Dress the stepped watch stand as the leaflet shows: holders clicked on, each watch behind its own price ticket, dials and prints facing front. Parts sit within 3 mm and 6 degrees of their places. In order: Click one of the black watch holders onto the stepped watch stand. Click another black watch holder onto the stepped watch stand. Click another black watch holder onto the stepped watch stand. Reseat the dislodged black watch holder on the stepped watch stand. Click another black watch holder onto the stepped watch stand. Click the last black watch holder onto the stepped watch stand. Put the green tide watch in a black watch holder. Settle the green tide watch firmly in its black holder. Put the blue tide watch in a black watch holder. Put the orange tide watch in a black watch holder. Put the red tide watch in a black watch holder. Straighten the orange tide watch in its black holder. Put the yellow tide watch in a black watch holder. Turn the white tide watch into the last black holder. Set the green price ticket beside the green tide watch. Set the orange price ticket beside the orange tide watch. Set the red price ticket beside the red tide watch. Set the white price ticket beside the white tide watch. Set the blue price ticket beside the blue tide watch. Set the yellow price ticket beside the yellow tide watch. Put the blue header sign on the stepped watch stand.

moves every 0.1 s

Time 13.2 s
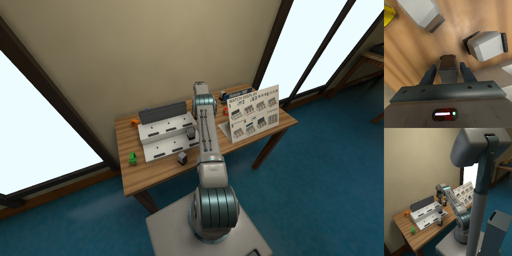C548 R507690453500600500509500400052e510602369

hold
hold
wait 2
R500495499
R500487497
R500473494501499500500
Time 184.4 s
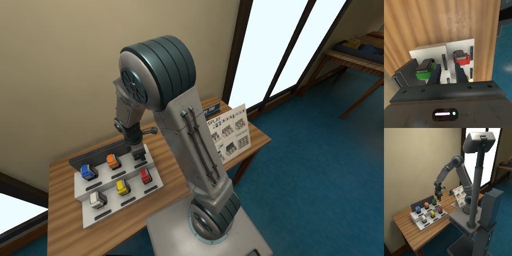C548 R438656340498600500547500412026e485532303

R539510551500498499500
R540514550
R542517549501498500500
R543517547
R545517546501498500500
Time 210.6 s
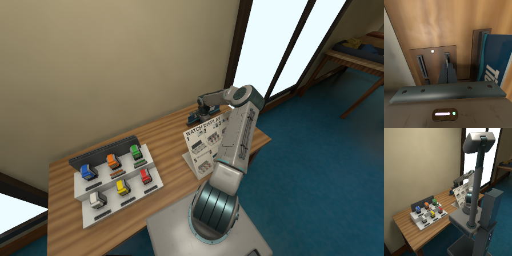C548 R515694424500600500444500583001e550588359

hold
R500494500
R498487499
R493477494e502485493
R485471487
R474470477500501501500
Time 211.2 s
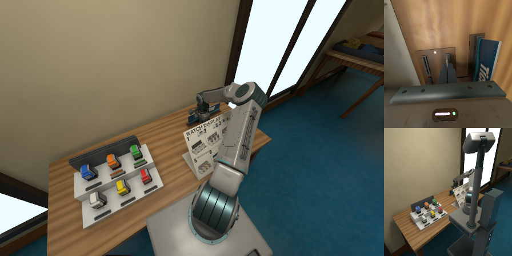C549 R512686422500600500444499583001e550582356

R463472468
R456476461499501501500
R454478457e485471489
R453479455498500501500e484472488
R455480453498500502500e482472487
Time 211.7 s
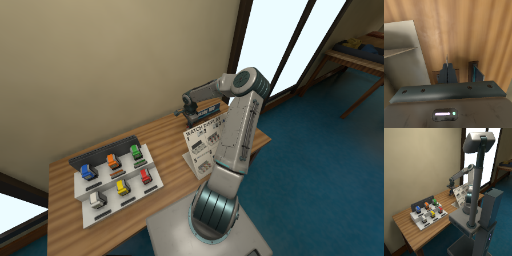C548 R491674402498600500445499584001e543566350

R456480452499501502500e481472486
R457479450e481473485
R459479449499501501500e480474483
R461479447498501502500
R464479446
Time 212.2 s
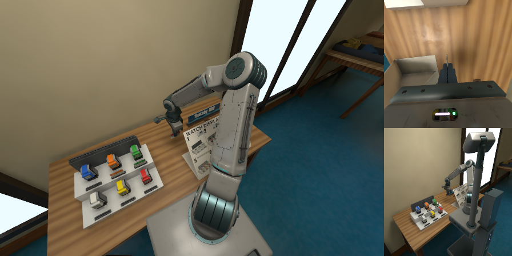C548 R470664376495600499447499585001e533552341

R467480445
R469482443499500501500
R471485441498501502500
R474490439
R475496438e479485481
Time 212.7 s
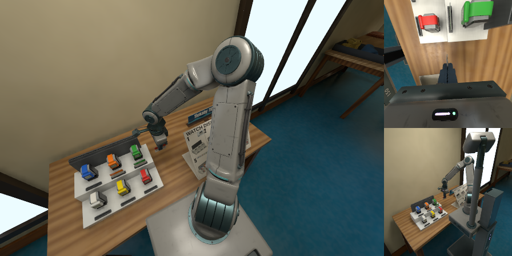C548 R455655346493600497448499585001e522539328

R477502438499500501500
R479507439498501502500
R482518446
R485529454
R489542467499500501500
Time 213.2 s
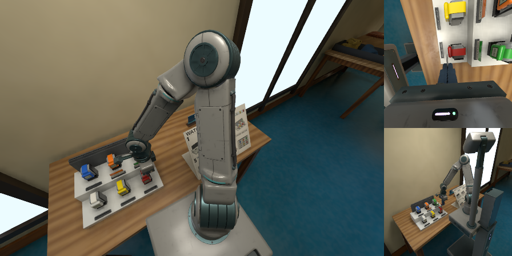C548 R445662317492600496449499586001e506536322

R493549478e445517511
R497547488e448519510
R498539494e454517502
R500525498e468510497
R500513499e481505496
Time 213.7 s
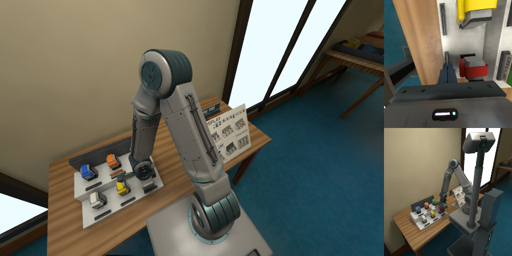C548 R443683310491599495449500586001e482544325

Re492501497
R500501500
hold
hold
hold
R500503500
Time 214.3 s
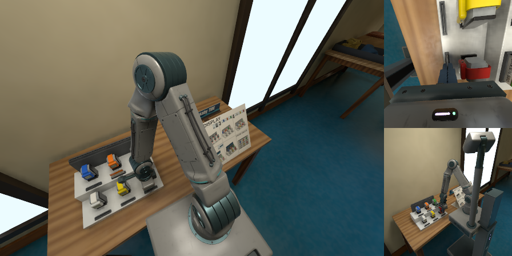C548 R443685310491599495449499586001e480544324

R501507500
R500510500
R500509500
R502506501
R504504502
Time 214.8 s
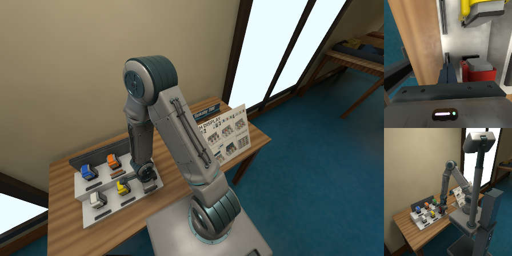C548 R444688311491599495449499586001e474546322

R502503502503500496500
R499504501505500492500
R498505500504500493500
R498504500502500496500
R499502500
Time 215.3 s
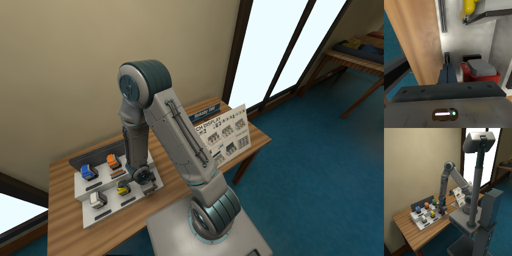C548 R444690310499600500449499586001e471548322

hold
hold
R499502501500500500513
hold
hold
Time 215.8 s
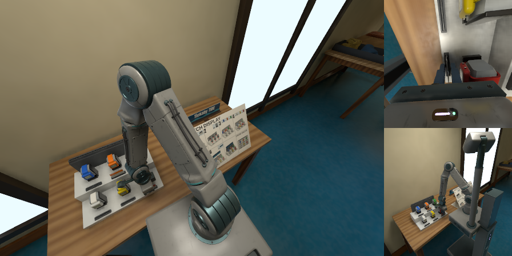C548 R444691311500600500449500586014e470549322

hold
hold
R500499500
hold
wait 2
R500495500
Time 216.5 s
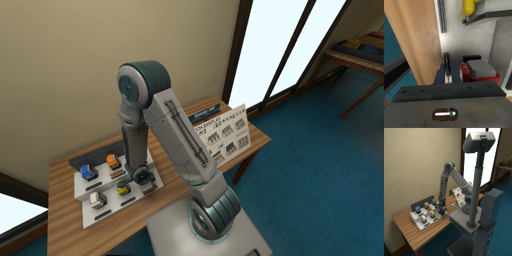C548 R443691311500600500449499586014e470549322

R500487500
R501473500
R501461501
R504453508
R507453517
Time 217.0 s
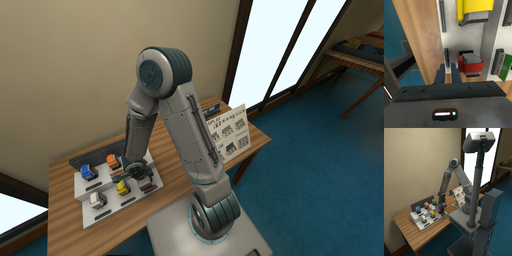C548 R444676312499600501449499586014e486540321

R513460531e553484497
R517470543500499500500e548491501
R521477553e543497505
R524481558500499500508
R526483560
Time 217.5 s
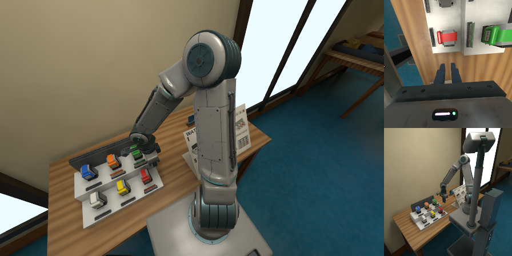C548 R452660334499600501448499585022e510535321

R527484559
R528484558500499499500
R530485557
R531491556
R532499554
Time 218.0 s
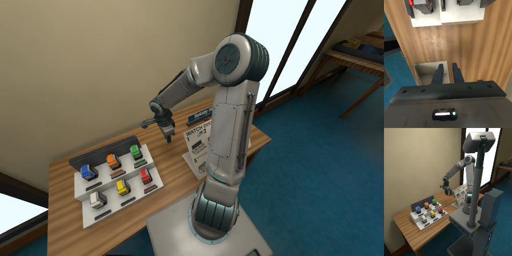C548 R467652364500600500447500585022e525538327

R534509553e524520523
R536516552501499500500
R537520550
R538522549
R539523547
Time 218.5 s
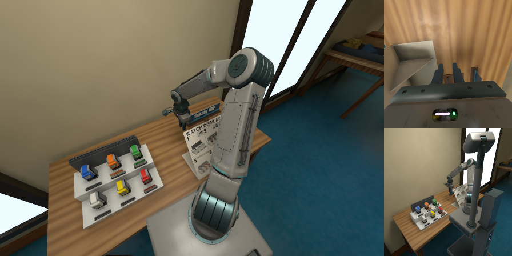C548 R483659387500600501446499584022e536550339

R542523546500499500500
R543522545e522532520
R544522544e522533519
R545522543e520534517
R546522542501499499500e517534516
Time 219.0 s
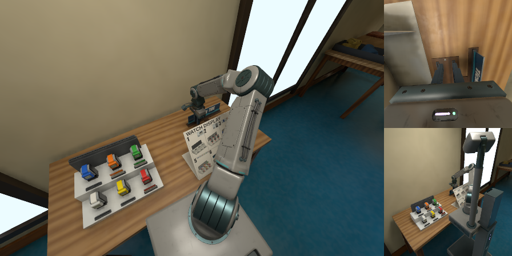C548 R506671413500600500445500584022e547567350

R546522541
R545522540501499500500
R541519535
R534515528
R522510519
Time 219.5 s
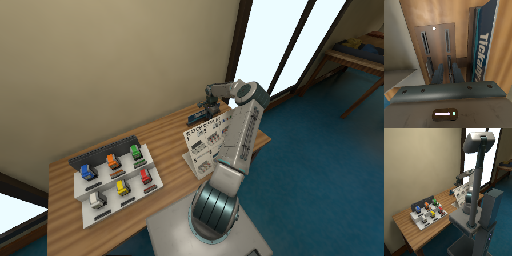C549 R528681432500600500444500583022e552584356

R512506511
R504502505
R501500502
hold
hold
hold
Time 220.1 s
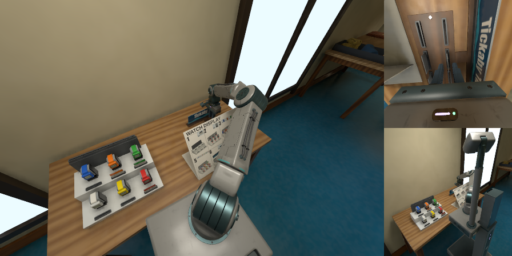C548 R531683435500600501444499583022e553587358

R500508500
R500518501500499500500
R500525501
R500525500
R500517500
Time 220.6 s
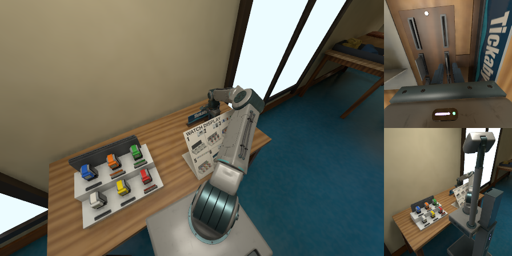C548 R531693435500600501444500583022e552592360

R500510500
hold
hold
hold
R500500500500500500478
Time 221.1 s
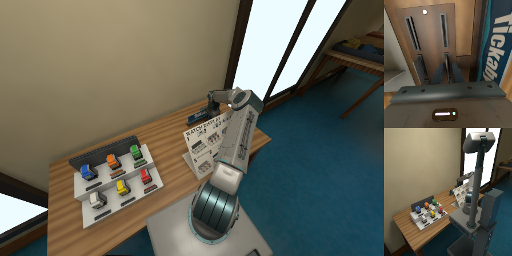C548 R531694436500600501444499583020e552594360

hold
hold
hold
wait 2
R499494500
R498487499e504493496
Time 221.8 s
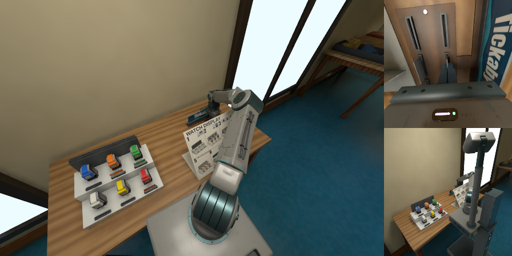C548 R531694435500600500444500583001e552593360

R493476493500500501500
R487469486
R477465475
R468466466
R463468459499501501500
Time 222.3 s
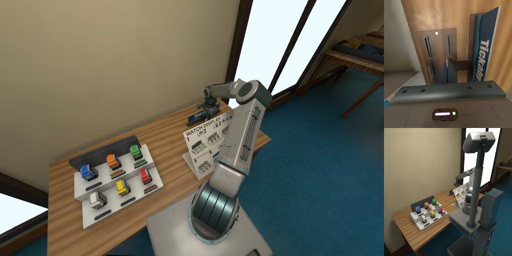C548 R522679426499600501444499583001e552578354

R460469455
R459470454e490461478
R458471454499500501500
R458471454
R458471454499501501500
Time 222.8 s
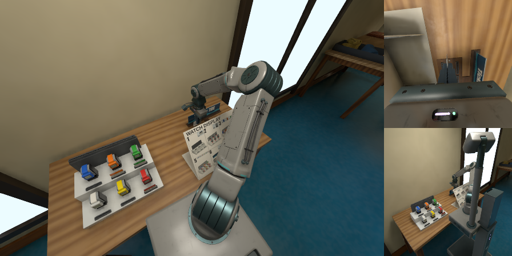C548 R502664403498600500444499583001e546558342

R457470454498501501500
R457471455
R458471455e483474475
R458473454499501501500
R457478453499501502500
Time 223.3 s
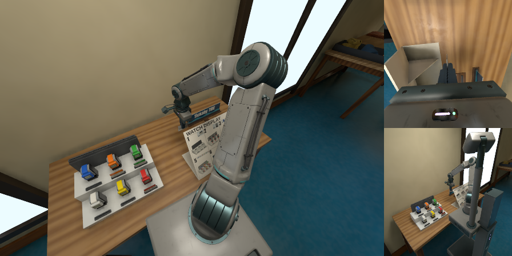C548 R483650382497600499445499584001e537542329

R455485453
R454493452499500501500
R454500451499501501500
R454505450
R455508451499500501500
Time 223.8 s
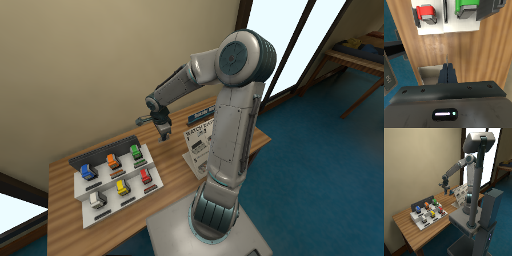C548 R459646354495600498447499585001e523535321

R454509451499500502500
R454509451e470501504
R454509450499501501500e467503505
R454509450499501501500e463504503
R454509451
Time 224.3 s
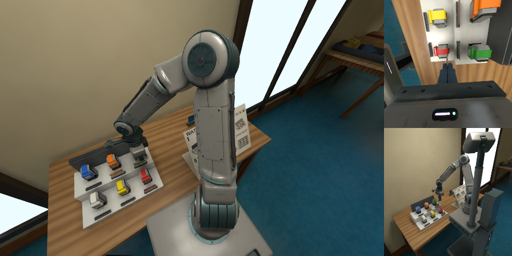C549 R436651328494600497447499585001e506535321

R455509451499500502500
R455510451
R455509451499501501500
R454510451499501501500
R455512452
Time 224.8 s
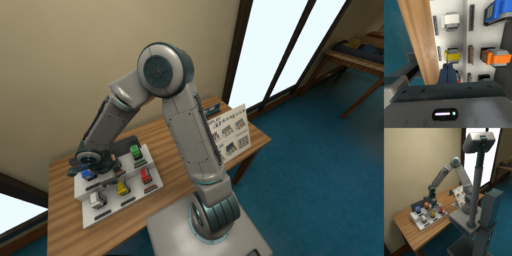C548 R413656302492600496448500586001e483540319

R458518454499500502500
R461526458
R469537467
R477544476
R487544486e465526495
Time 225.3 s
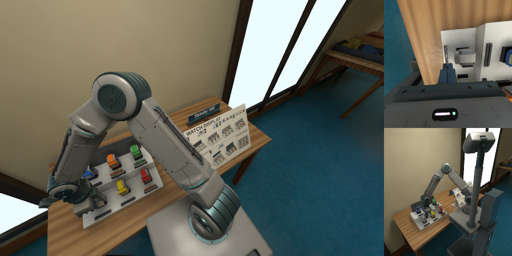C548 R396671283491599495448500586001e459552313

R493537493e475522497
R498525499500501501500e486513499
R500513500
hold
hold
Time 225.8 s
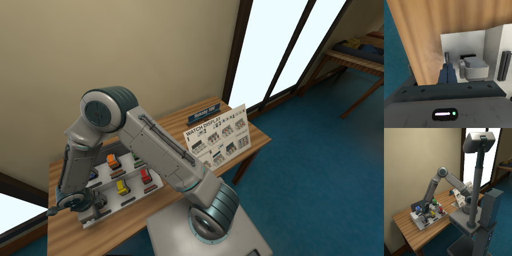C548 R394683281490599495449500586001e451559312

hold
hold
hold
R501506500500499500500
R502511500
R502513499
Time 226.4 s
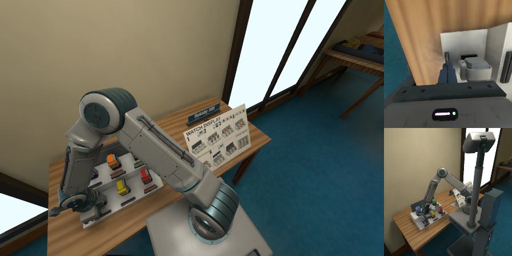C548 R394686281490599495448499586001e450560311

R501511500
R502507501
R503504503500500499500
R502502501503500495500
R500504500505500492500
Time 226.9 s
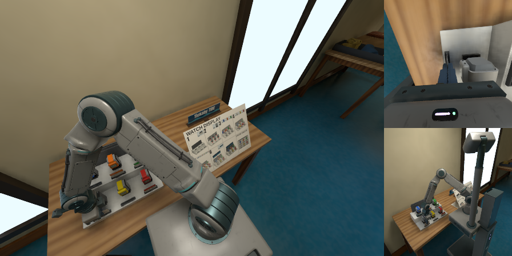C548 R395689281494600497449500586001e448562311

R498505500504500493500
R498504500502500496500
R499503500501500499500
hold
hold
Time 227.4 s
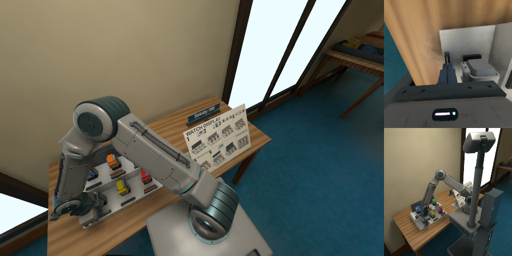C548 R394690281500600500449500586001e444564309

R499502500500500500513
hold
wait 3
R500500500
hold
hold
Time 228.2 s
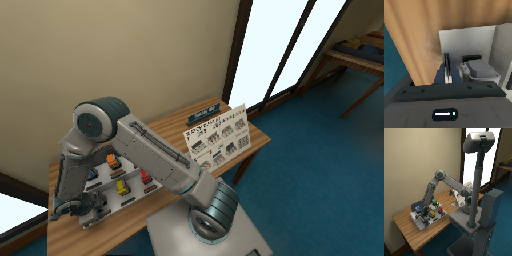C548 R394690281500600500449500586014e444565309

R500494500
R500486500
R500471501
R502459503
R507452508
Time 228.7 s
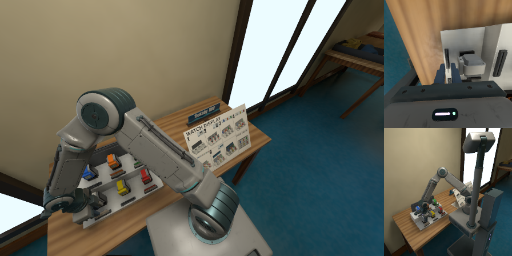C548 R395677281500600500449500586014e450559310

R514455517
R523465531
R530477542500499500508e540480519
R537487549
R540491552
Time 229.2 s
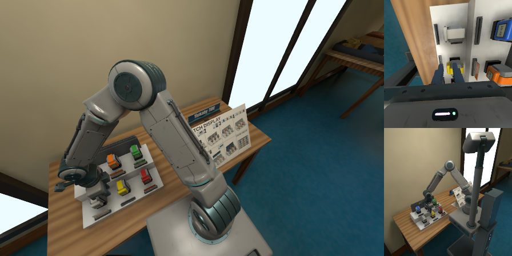C549 R408663300499600500448499585022e469546317

R541492553
R542493554
R543493554
R543493553500499499500
R544493551e541494510
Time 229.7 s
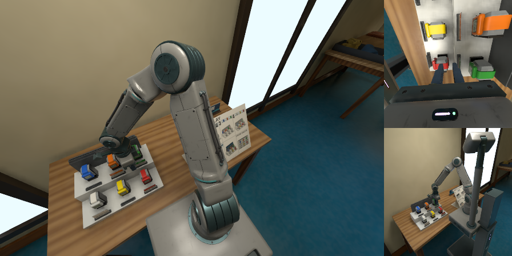C548 R429660328500600500447500585022e491540323

R545493551e541496509
R546493550
R546492550500499500500
R547492548
R548493548
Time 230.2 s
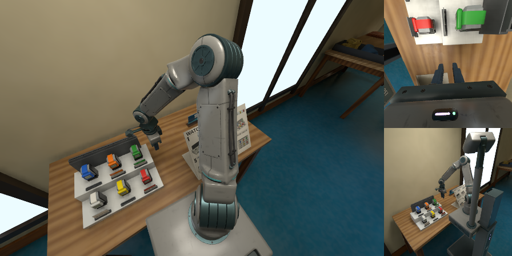C548 R453656354499600500446500584022e511538327

R549494546
R550495545
R551499544e532507507
R551505543500499500500e532511511
R551513541e530515515
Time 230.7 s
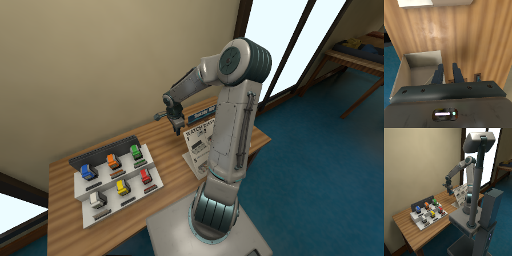C548 R478656377499600500445500584022e527541330

R550519540e527518517
R550522538e527521518
R551524537e527523517
R553524536501499500500e528525516
R553524536e527527516
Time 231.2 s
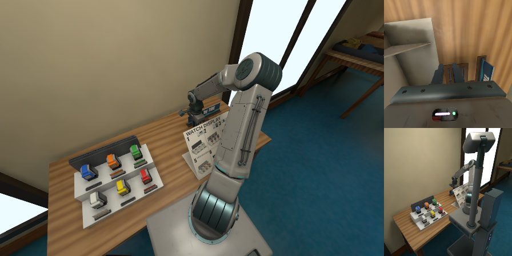C548 R504667397499600500444500583022e542552339

R553524536e527528515
R553525535e526531515
R553524534e525533514
R553523533e523534513
R547521529e520531511
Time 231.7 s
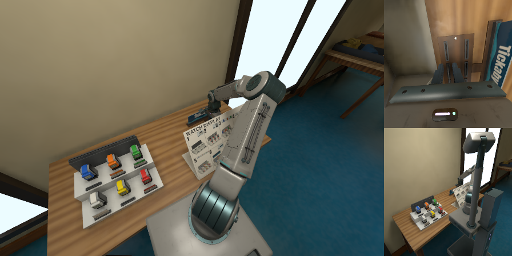C548 R531679415499600500445500583022e555568347

R539518525501499499500
R526512517
R515506510
R506502503500500500500
hold
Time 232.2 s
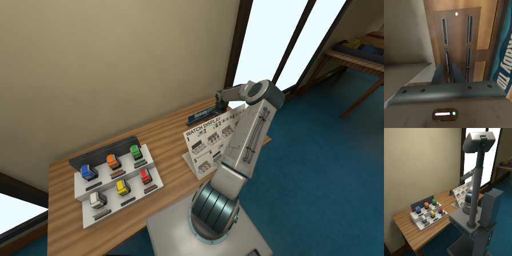C548 R541684421500600500444500583022e559577350

R499500500
hold
hold
hold
R500507499
R500515499
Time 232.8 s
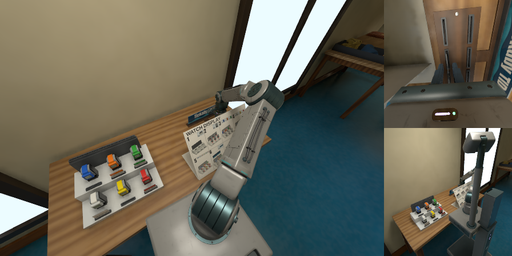C548 R541685421500600500444500583022e559578350

R500523499
R500524500501500500500
R500518500
R499509500
R500503500
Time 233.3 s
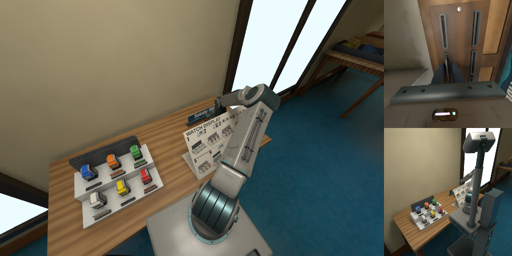C548 R541694421500600501444499583022e559583352

hold
hold
R500500500500500500478
hold
hold
